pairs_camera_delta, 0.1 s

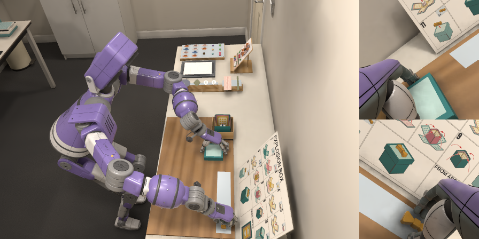R 179 413 1323, 9 70 71, 99 0 -13, 34, tips 15 22 124, 23 71 125, 6 71 126, -10 40 66. L 166 153 1579, 9 70 71, -99 -1 14, 96, tips 15 12 123, 23 -105 124, 7 -106 125, -10 -40 66. Base. Camera 1269, -10 -70 -71

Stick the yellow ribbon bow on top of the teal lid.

R: position x=+0 y=+0 z=+0 grip=-9 thumb thumb_x=+0 thumb_y=+5 thumb_z=+0 index index_x=+0 index_y=-5 index_z=+0 middle middle_x=+0 middle_y=-5 middle_z=+0 ring ring_x=+0 ring_y=+0 ring_z=+0 | L: position x=+0 y=+0 z=+0 grip=-8 thumb thumb_x=+0 thumb_y=-10 thumb_z=+2 index index_x=+0 index_y=+8 index_z=+1 middle middle_x=+0 middle_y=+8 middle_z=+0 ring ring_x=+0 ring_y=+0 ring_z=+0 | base forward=+0 left=+0 turn_left=+0.0
